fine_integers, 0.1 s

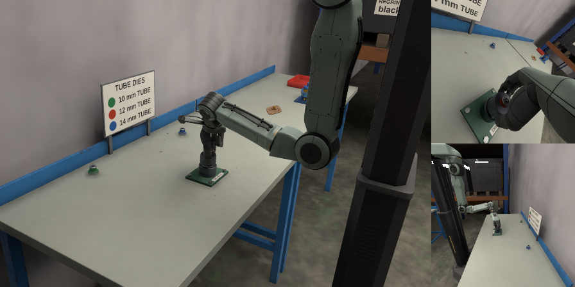R 460 -140 84, 0 0 -100, 35 -94 0, 48, tips 12 21 148, 33 87 150, 8 88 150, -13 52 68. Camera -111 955 684, 41 -82 -41, -88 -47 6
46007,-13955,8364,30865,5623,-49,4767,1234,2081,14782,3305,8710,15035,802,8805,14961,-1339,5218,6753

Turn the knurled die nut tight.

45792,-13998,8356,30981,4949,-51,3266,3034,5481,13982,2805,6710,14535,728,7239,14432,-1338,5227,6755
